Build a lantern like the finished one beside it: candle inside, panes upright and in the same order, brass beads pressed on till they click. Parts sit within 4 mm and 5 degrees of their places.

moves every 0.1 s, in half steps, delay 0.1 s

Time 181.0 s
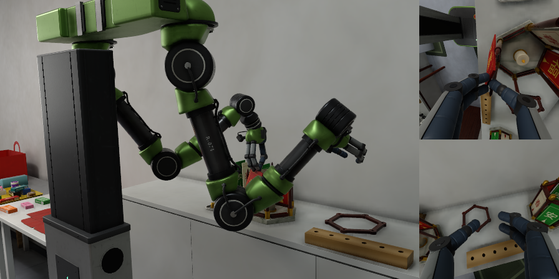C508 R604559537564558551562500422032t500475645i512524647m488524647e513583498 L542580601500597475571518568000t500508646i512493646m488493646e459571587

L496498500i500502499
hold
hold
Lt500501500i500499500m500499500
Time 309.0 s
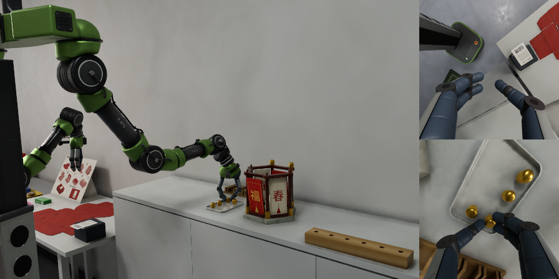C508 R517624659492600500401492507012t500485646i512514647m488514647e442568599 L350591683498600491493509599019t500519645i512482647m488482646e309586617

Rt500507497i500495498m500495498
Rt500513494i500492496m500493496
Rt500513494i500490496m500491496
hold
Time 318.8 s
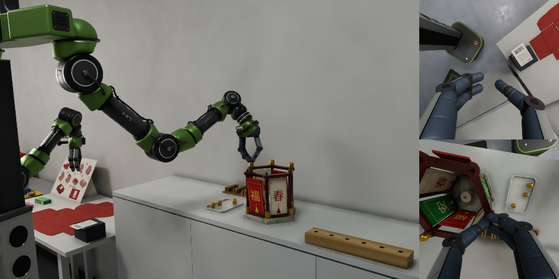C508 R539577633505600499413505548000t500493645i512505646m488505646e457558598 L349591683499600491493509599019t500519645i512482647m488482646e309586617

R499476494i500502499m500502498
R497464495i500502498m500501497
R496458495i500501499
Ri500499500m500500501
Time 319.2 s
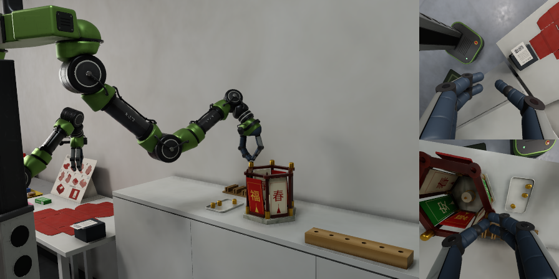C508 R540574633503600498413504548000t500492645i512507645m488507644e458557598 L350591683498600491493509599019t500519645i512482647m488482646e309586617

hold
hold
hold
hold
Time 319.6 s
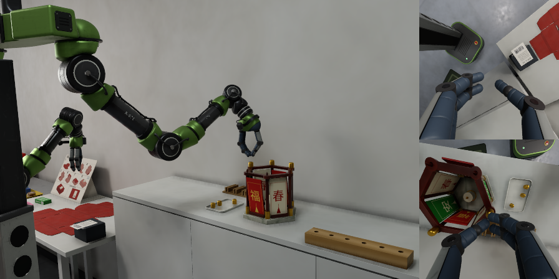C508 R539572632503600498413504548000t500492645i512506645m488507645e459556599 L350590683498600491493509599019t500519645i512482647m488482646e309586617

R497498499
hold
hold
hold
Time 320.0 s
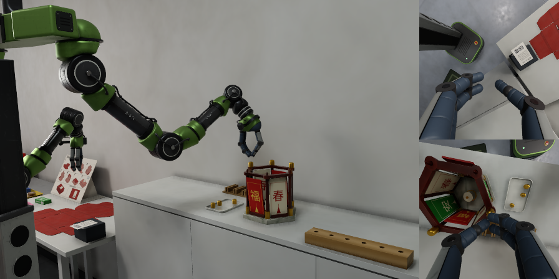C508 R539572633503600498413504548000t500492645i512506645m488507645e459556599 L350591683498600491493509599019t500519645i512482647m488482646e309586617

Rt500493501i500507502m500506501
Rt500486501i500514501m500513501
Rt500478501i500516501m500516501
Rt500476500i500520501m500520501
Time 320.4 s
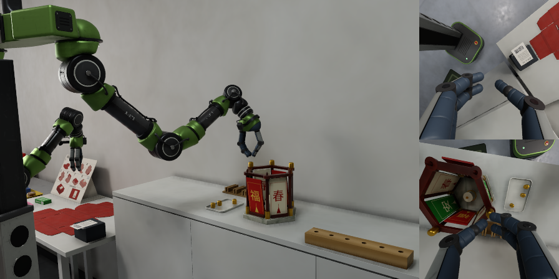C508 R539572633503600498413504548015t500483646i512515646m488515646e459556599 L350591683498600491493509599019t500519645i512482647m488482646e309586617

Rt500473500i500524501m500524501
Rt500473499i500530500m500530500
Rt500474500i500529501m500529501
Rt500475500i500532499m500532499
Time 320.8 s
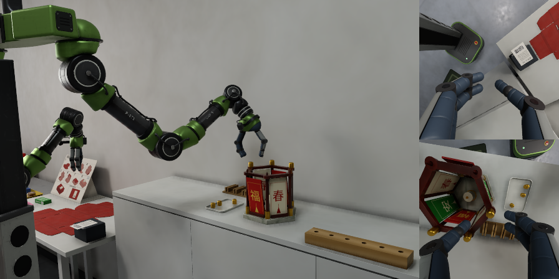C508 R539572633503600498413504548077t500450646i512544648m488545648e459556599 L350591683498600491493509599019t500519645i512482647m488482646e309586617

Rt500483501i500524499m500524499
Rt500491500
Rt500495499i500504499m500504499
R496498515504494498500t500509499i500489500m500490500
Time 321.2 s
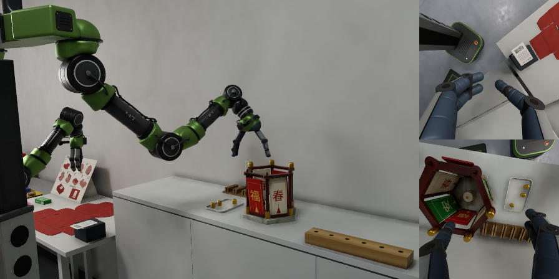C508 R539572633503600498413504548126t500429646i512573647m488573647e459556599 L350591683498600491493509599019t500519645i512482647m488482646e309586617

R495498540507486497500t500510499
R491506564509478496500t500510499i500490499m500490499
R482518578511472495500t500511499i500490499m500491499
R473542573510472497500t500512500i500490499m500490499
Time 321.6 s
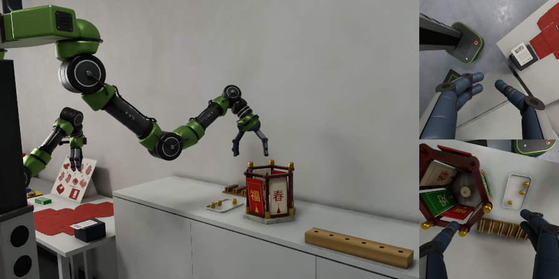C508 R539572639505600502409503541103t500439645i512560647m488560647e457556601 L350591683498600491493509599019t500519645i512482647m488482646e309586617

R465570557507474501500t500512500i500488500m500489500
R457600539504476505500t500513500i500488500m500488500
R449622527501478506500t500512500i500487500m500488500
R445636520498478510500t500512500i500488500m500488500
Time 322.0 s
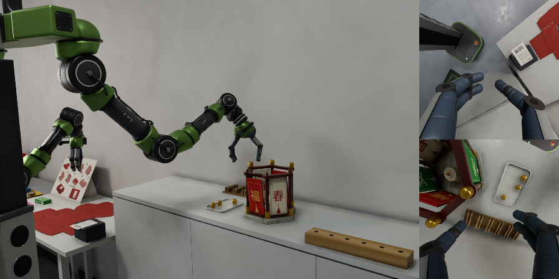C508 R534584649503600506404502528074t500455645i512545646m488547647e451562600 L350591683498600491493509599019t500519645i512482647m488482646e309586617

R443640516495480513500t500512500i500488500m500488500
R449626514494484514500t500512500i500488500m500488500
R456602510494488514500t500512500i500488500m500488500
R470566506t500505500i500489500m500488500
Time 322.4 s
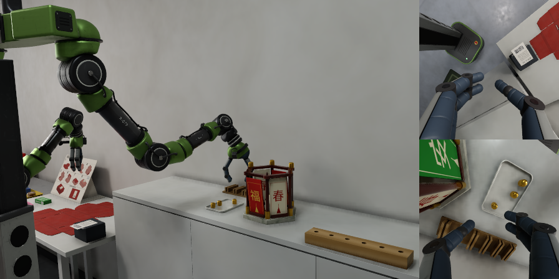C508 R526606652496600503402495517045t500470646i512531647m488532647e446566598 L350591683498600491493509599019t500519645i512482647m488482646e309586617

R481536502498496505500t500505500i500495500m500495500
Ri500496500m500495500
Rt500506498i500497499m500497499
Rt500515495i500488497m500488497
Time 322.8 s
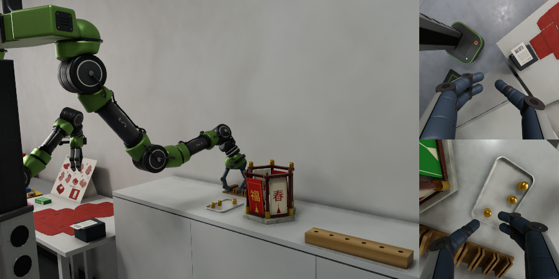C508 R523613653492600501401492515031t500476646i512523647m488525647e445567598 L350591683498600491493509599019t500519645i512482647m488482646e309586617

Rt500505499i500496499m500496499
Rt500495502i500503501m500502501
Ri500506502
hold
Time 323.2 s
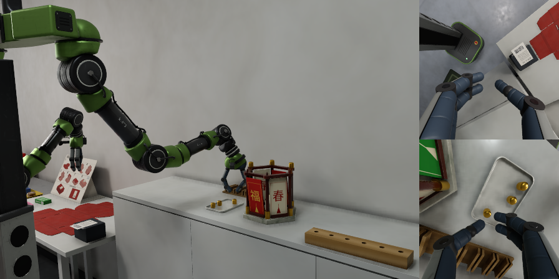C508 R523613653492600501401492515022t500480645i512519646m488520646e445567598 L350591683498600491493509599019t500519645i512482647m488482646e309586617

hold
R499500498
R499516498
R502532499
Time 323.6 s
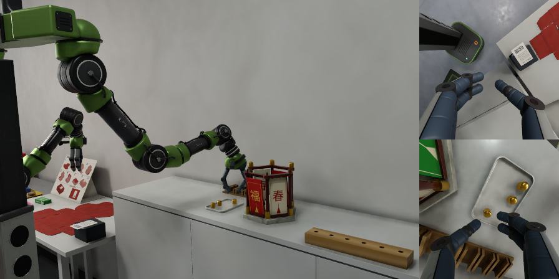C508 R523614653492600501401492515028t500477645i512522647m488522646e445567598 L350591683498600491493509599019t500519645i512482647m488482646e309586617

R502546499
R500548500
R499542498
R497534499
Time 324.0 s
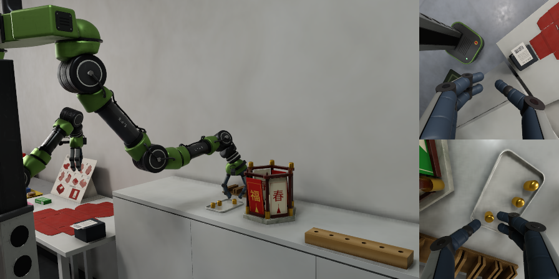C508 R523621653492600501401492515028t500477645i512522647m488522646e445567598 L350591683498600491493509599019t500519645i512482647m488482646e309586617

R497520499
hold
hold
hold
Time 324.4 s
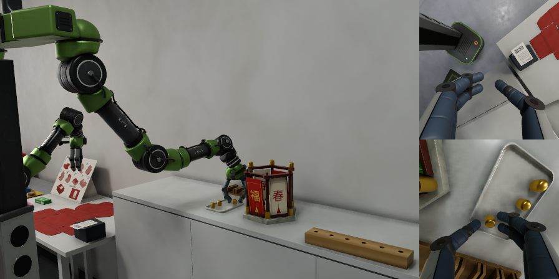C508 R523624653492600501401492515028t500477645i512522647m488522646e445567598 L350591683498600491493509599019t500519645i512482647m488482646e309586617

Rt500504500i500496500m500496500
Rt500505500i500495500m500495500
Rt500505500i500495500m500495500
Rt500505500i500495500m500495500
Rt500505500i500495500m500495500
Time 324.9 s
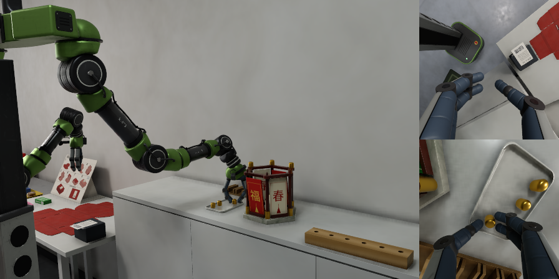C508 R523624653492600501401492515017t500482645i512517647m488517647e445567598 L350591683498600491493509599019t500519645i512482647m488482646e309586617

Rt500505500i500495500m500495500
Rt500505500i500494500m500495500
Rt500499500i500499500m500495500
Rt500505498i500496498m500497499
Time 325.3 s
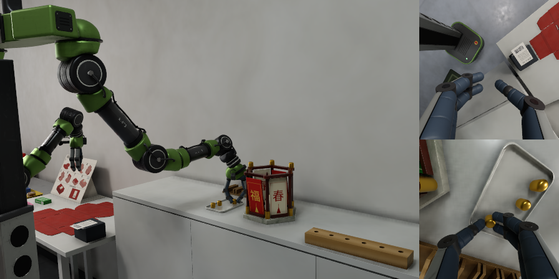C508 R523624653492600501401492515011t500485646i512514648m488513647e445567598 L350591683498600491493509599019t500519645i512482647m488482646e309586617

Rt500510495i500492496m500494497
Rt500513494i500491496m500494496
Rt500510496i500493497m500495497
R496496497t500508497
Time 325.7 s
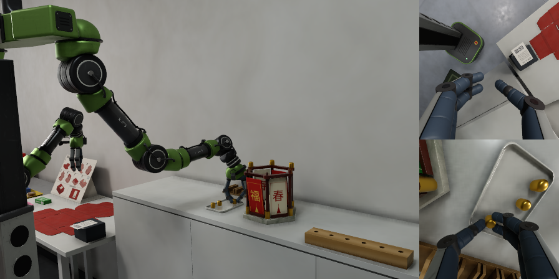C508 R523624653492600501401492515009t500487645i512513647m488512646e445567598 L350591683498600491493509599019t500519645i512482647m488482646e309586617

R496484497i500492497m500494498
R497470499t500508497
R497454499
R497446499t500509497i500491497m500493498
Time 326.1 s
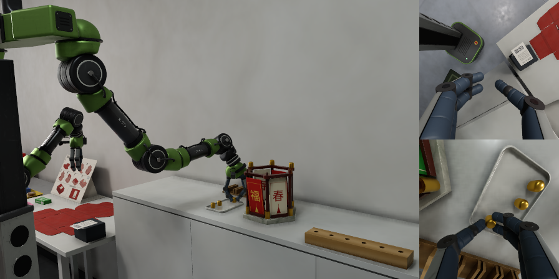C508 R523621653492600501401492515009t500487645i512513647m488512646e445567598 L350591683498600491493509599019t500519645i512482647m488482646e309586617

R497456499
R497472499498500501500
Rt500510496m500493497
hold
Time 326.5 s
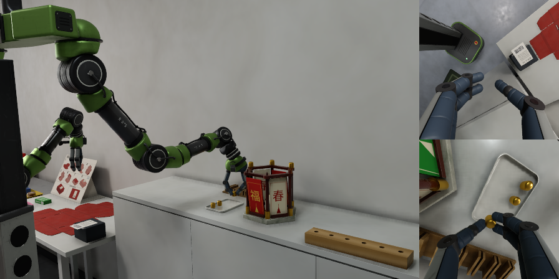C508 R523615653492600501401492515009t500487645i512513647m488512646e445566598 L350591683498600491493509599019t500519645i512482647m488482646e309586617

Ri500490496m500492497
hold
Rt500511496
hold
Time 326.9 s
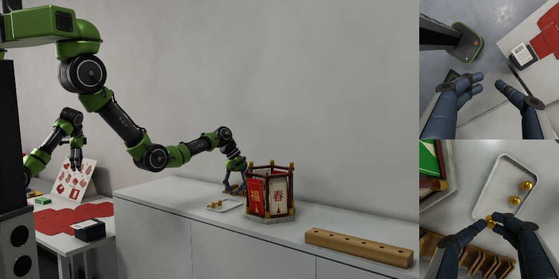C508 R523615653492600501401492515008t500487645i512513647m488512646e445566598 L350591683498600491493509599019t500519645i512482647m488482646e309586617

hold
R508474498501500497500t500511495i500489496m500491497
R519448498502500495500
R537412498504502489500
R549388496506504486500
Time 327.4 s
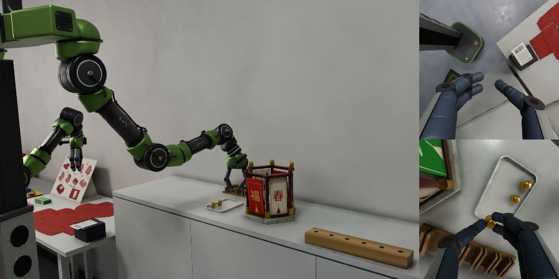C508 R526609653494600502401494515008t500487645i512513647m488512646e447565599 L350591683498600491493509599019t500519645i512482647m488482646e309586617

R565376493511502486500
R578374487514500487500
R591376481516500488500
R593380473514502489500
